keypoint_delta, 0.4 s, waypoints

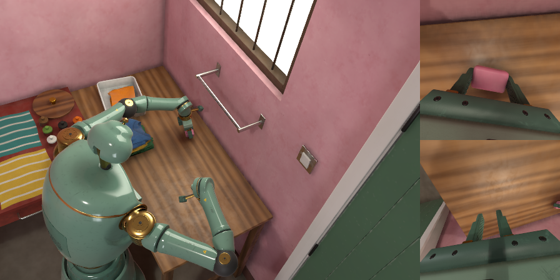R 141 1489 883, 6 95 29, -55 -21 81, 28. L 83 1642 1397, 23 97 5, 21 0 -98, 69. Base. Camera 1672, 9 77 63, 99 -12 0

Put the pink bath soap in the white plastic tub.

R500500500 L444486551520501552455500500 B500500500
